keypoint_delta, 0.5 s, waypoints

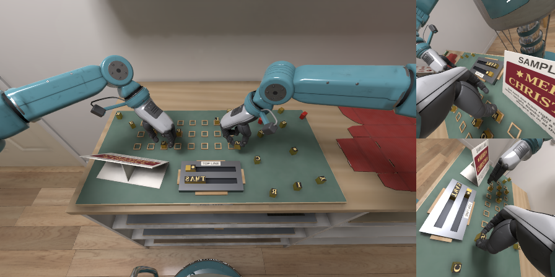R 87 433 329, 22 97 -9, -89 24 39, 5, tips 15 31 124, 16 59 126, 7 44 67. L -137 434 332, -6 100 2, -92 -6 38, 19, tips 15 -23 124, 16 -71 126, 6 -44 74. Base. Head 0 52. Camera 520, 0 78 62, 100 0 0

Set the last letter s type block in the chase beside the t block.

R466501440501500559509498526t501507498i501493498m500500498 L437503574475492454467500507t500500500i500500500m500501499 B500500500 E499500
